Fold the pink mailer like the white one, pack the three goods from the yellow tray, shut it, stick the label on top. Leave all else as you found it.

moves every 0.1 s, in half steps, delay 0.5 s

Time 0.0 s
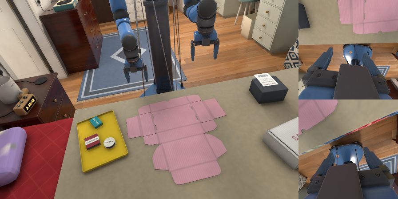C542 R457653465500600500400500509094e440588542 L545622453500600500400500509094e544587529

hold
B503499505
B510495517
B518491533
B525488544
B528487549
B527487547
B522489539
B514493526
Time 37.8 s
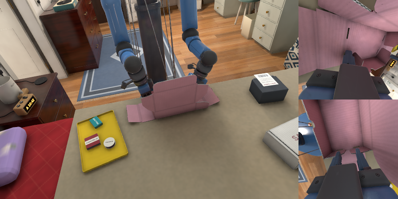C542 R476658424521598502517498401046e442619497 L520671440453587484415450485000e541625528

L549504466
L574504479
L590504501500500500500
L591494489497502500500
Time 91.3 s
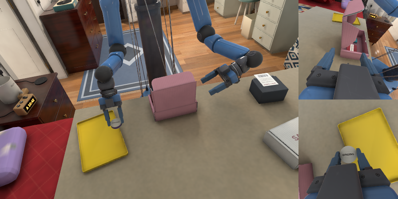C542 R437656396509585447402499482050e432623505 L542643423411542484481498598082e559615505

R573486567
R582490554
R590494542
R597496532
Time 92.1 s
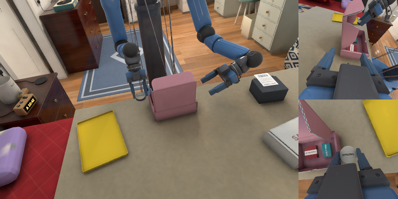C542 R468649428509585447402499482050e434626528 L542643423411542484481498598082e559615505

R596506510
R579520500
R559534486
R536548469
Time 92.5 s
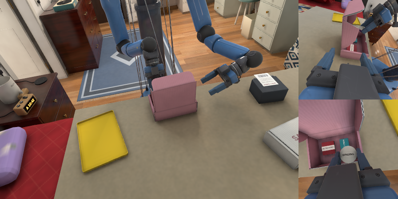C542 R491649433508585447402499482050e439626522 L542643423411542484481498598082e559615505

R519558462
R506554470
R503540482500500497510
R500524493
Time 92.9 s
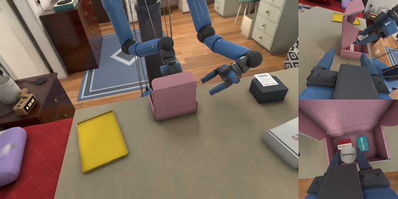C542 R509654432508585448402499482050e448624516 L542643423411542484481498598082e559615505

R498510499500500500500
hold
hold
hold
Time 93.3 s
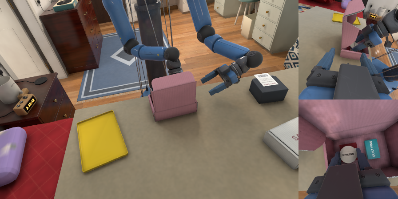C542 R512665426509585448402499482050e451623513 L542643423411542484481498598082e559615505

hold
hold
R482458514500498500500
R464420526500494500500
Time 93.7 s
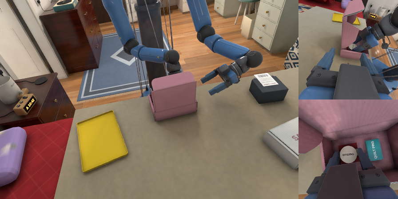C542 R512666426509585448402499482060e451623513 L542643423411542484481498598082e559615505

R447420526499484502500
R433438518498474503460
R434468502495458507460
R441494490494446513460 L497492500500500500463
R446504486492440514500 L487456498502500497500
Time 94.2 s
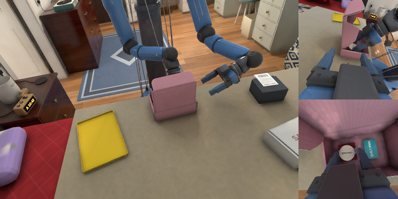C542 R509658429511585448402500480060e448624516 L542643423411542484481498598082e559615505

R447506489492438511500 L473416496505500493500
R443508491492438511460 L460402494506500492500
R443508491492438511466 L448408490506500492500
R444508485492438511500 L433422484506500492500
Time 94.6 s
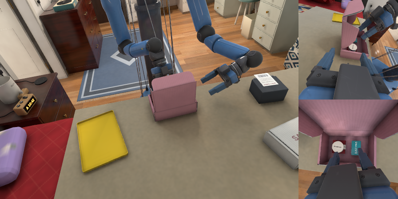C542 R495650430522584450413494451060e439626521 L542642423411542483481499598082e559615505

R447506477492438511500 L420438475506500492500
R456504476492438514500 L410456468506500495500
R466504476492438514500 L405470464506500495500
R487506474492438511500 L402492465505500493500
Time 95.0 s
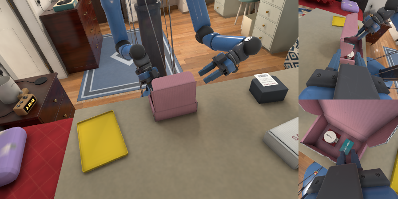C542 R483651428537584459446484417020e435626523 L534623422414548485480496598045e556614503

R504508473493442510500 L409512469503500492500
R506506485495464507500 L444512482
hold
R502498501499500502500
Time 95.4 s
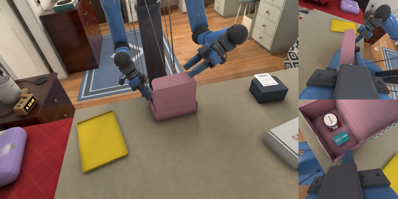C542 R474652423544585472485476404000e435625517 L517613416416553487480493598045e551612497

L503498502
hold
hold
R498502499
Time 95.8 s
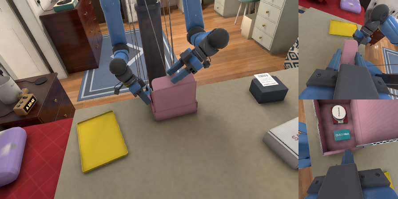C542 R473654419547587485520473406000e436622505 L501614410419557488480491598045e543610492

L500500500
R500500500
hold
hold
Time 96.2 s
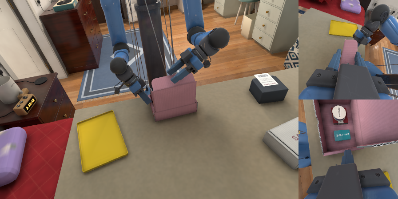C542 R473654419547587484519472406000e436622505 L501614411419557488480492598045e543610492

R502514501 L500524500
R500530503 L500546503
R500530503 L500546514
R499524502 L496534527498502496500
R499526502 L490528542490502486500
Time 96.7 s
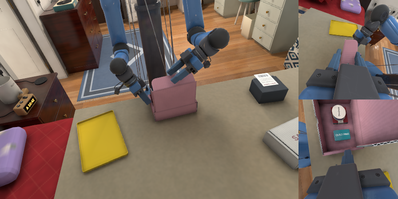C542 R473654419547587484519472406000e436622505 L501614411419557488480492598045e543610492

L486528551483500478500
L483534554480500473500
L486540554480498473500
L487546550480498473500
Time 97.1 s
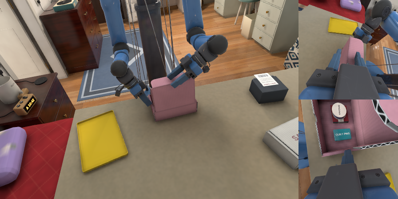C542 R474657419548586483519471406000e435623506 L501622414419557488480493598045e543613497

L488550541483498473500
L490556527484496474500
L493558517484494474500
L493556510484494474500
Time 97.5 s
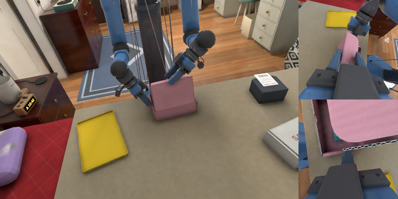C542 R474657419548586483519471406000e435623506 L498629426431569478480511597045e539620512

L497548505484494474500
L497536500484494481500
L498528499483496490500
L497524500483498493500
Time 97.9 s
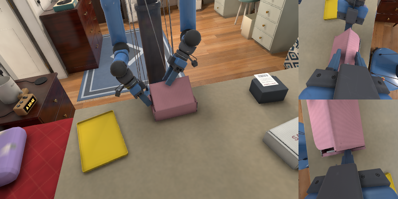C542 R474657419548586483519471406000e435623506 L496640434446577466481528594046e537625527

L498522503483498493497
L496512517491498496509
L493506527498500499500
L494518523
